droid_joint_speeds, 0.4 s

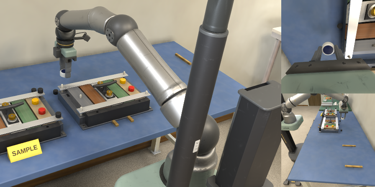R joints -10 58 -7 53 6 69 94, 728 84 858, 1 0 -100, -100 0 -1, 42. Torso joints 452. Base. Camera -492 622 1592, 68 -52 -52, -55 -83 11

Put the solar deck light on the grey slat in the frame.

[-0.10, -0.71, 0.06, 1.23, -0.08, -0.52, 0.07, 0.73, 0.001, 0.000, 0.000, 0.000]
